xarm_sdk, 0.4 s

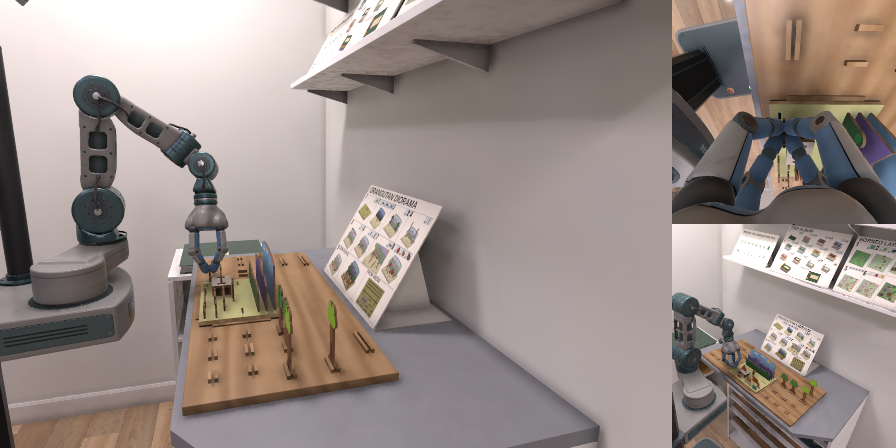R 360 57 76, -4 -25 -97, 59 -79 18, 5, tips 0 -12 156, 13 0 156, 0 12 157, -12 0 157. Base. Camera 200 -1030 410, 42 88 -20, 90 -43 1
arm.set_servo_cartesian([360.0, 57.5, 75.9, 169.3, 10.4, 34.9])
arm.set_gripper_position(28)
arm.move_thumb(0.0, -12.0, 156.1)
arm.move_index(12.6, 0.0, 155.8)
arm.move_middle(0.0, 12.3, 156.9)
arm.move_ring(-11.9, 0.0, 156.8)
base.move(0.0, 0.0, 0.0)

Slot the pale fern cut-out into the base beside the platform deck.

arm.set_servo_cartesian([357.8, 58.0, 73.6, 169.4, 10.4, 34.4])
arm.set_gripper_position(0)
arm.move_thumb(0.0, -2.3, 150.9)
arm.move_index(-1.0, 0.0, 148.3)
arm.move_middle(-1.0, -4.7, 146.9)
arm.move_ring(4.8, 0.0, 146.8)
